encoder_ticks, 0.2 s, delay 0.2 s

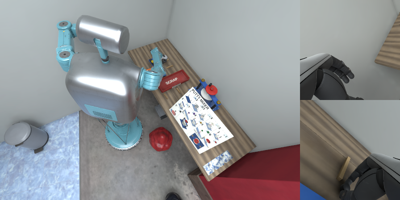R joints 50 8 -40 41 -5 -71 83, 611 -275 17, 1 -2 -100, 57 -82 2, 4, tips 15 32 124, 16 59 125, 7 44 67. L joints 88 36 -86 129 50 -105 103, 423 132 277, 3 1 -100, -96 -29 -3, 46, tips 16 -16 125, 22 -77 125, 4 -77 125. Torso joints 422. Base. Camera -415 -286 1107, 46 3 -88, 22 -97 8
2619,2140,1596,2514,1990,1235,2994,4,15,32,124,16,59,125,7,44,67,3052,2458,1072,3519,2618,855,3226,46,16,-16,125,22,-77,125,4,-77,125,422,0,0,2048

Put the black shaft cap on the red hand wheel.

2570,2262,1609,2804,2049,1056,2951,0,16,43,121,17,50,122,7,44,63,3051,2458,1071,3520,2618,855,3226,46,15,-16,125,22,-77,125,4,-78,125,423,0,0,2048
